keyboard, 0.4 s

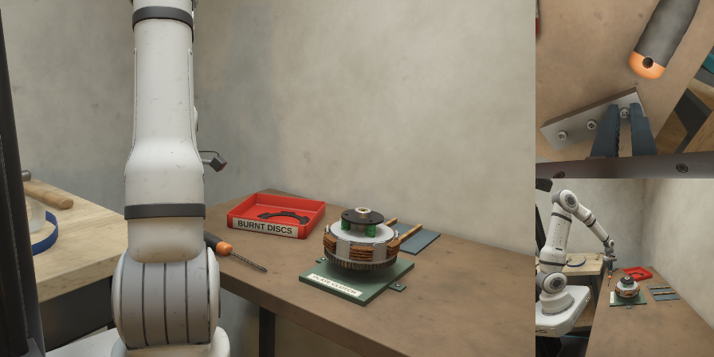R -178 356 915, 0 100 0, -19 0 -98, 10. Camera 384, 0 26 96, 100 -2 0

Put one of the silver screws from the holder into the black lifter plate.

> r13 x10
